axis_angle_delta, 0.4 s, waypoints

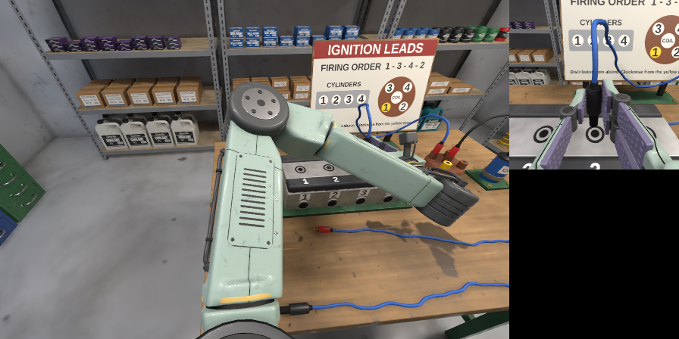R 693 -371 193, 98 -2 -21, -2 -100 0, 19. Base. Head -6 42. Camera 239 -9 540, 74 -8 -66, -11 -99 0

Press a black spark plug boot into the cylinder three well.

position: 0.1 -0.2 -1.8; rotation: 0.49 -0.83 0.26 0.1; gripper: 0.0
base: 0.0 0.0 0.0
